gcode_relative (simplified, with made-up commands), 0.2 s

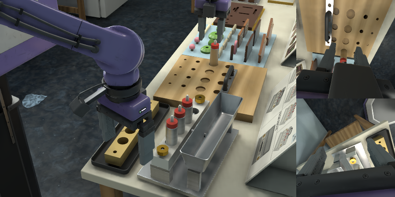R 517 -75 195, 0 0 -100, -99 16 0, 94. L 428 471 178, 0 -1 -100, -98 -19 0, 44. Base. Camera 901 -550 724, -47 68 -57, 83 55 -3

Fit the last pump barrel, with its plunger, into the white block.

T2 G91 G1 X-11.2 Y39.7 Z-14.0 A0.1 B0.2 C0.6 S44.5
